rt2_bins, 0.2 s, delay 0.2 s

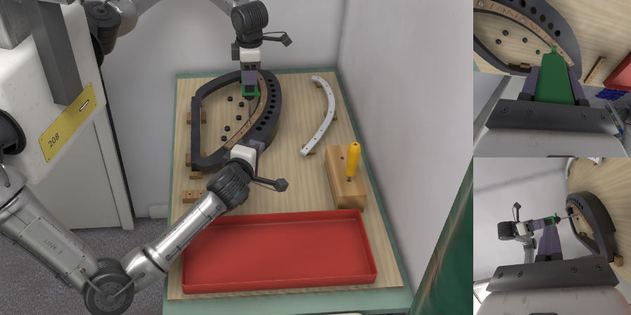R 459 186 213, 6 99 -14, -1 -14 -99, 0. L 365 422 246, 0 -1 -100, 37 -93 0, 42. Base. Camera 738 -718 1084, -25 68 -69, 95 33 -2

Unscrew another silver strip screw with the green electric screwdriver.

0 128 128 128 128 128 128 252 128 125 140 128 128 128 168 128 128 128
